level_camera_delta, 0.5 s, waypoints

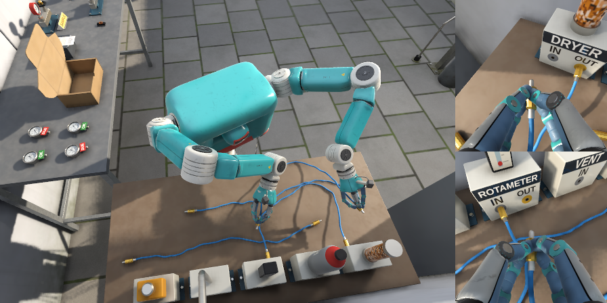R 109 928 243, -22 62 -75, -55 56 62, 6, tips 0 -3 122, 6 0 123, 0 16 122, -15 0 122. L 479 920 297, 43 61 -67, -35 -57 -74, 5, tips 0 3 123, 6 0 127, 0 -15 122, -16 0 123. Base. Camera 1036, 0 87 49, 100 0 0

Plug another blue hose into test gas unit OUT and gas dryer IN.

R662526472498451500494t500516489i477500483m502478487r520502488 L511524451499550498495t500487491i475500485m500515492r517500491
